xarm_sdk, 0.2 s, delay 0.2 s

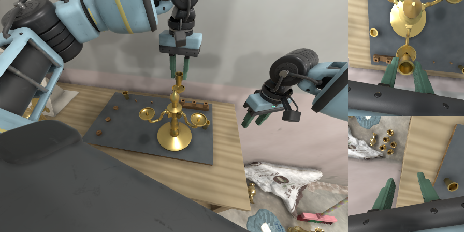R 542 -92 127, -1 0 -100, -63 78 0, 45. L 530 187 249, -6 -2 -100, -16 99 -1, 29. Base. Head 26 50. Camera 170 33 496, 58 28 -76, 43 -90 0
right.set_servo_cartesian([542.4, -92.1, 127.5, 179.7, -0.5, -141.1])
right.set_gripper_position(345)
left.set_servo_cartesian([529.5, 187.0, 248.7, -179.5, -3.3, -171.0])
left.set_gripper_position(228)
base.move(0.0, 0.0, 0.0)
head.move(25.7, 49.8)

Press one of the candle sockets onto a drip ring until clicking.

right.set_servo_cartesian([542.4, -92.1, 127.4, 179.7, -0.5, -141.1])
left.set_servo_cartesian([529.6, 186.8, 233.5, -179.5, -3.3, -171.0])
left.set_gripper_position(130)
base.move(0.2, -0.1, 0.0)
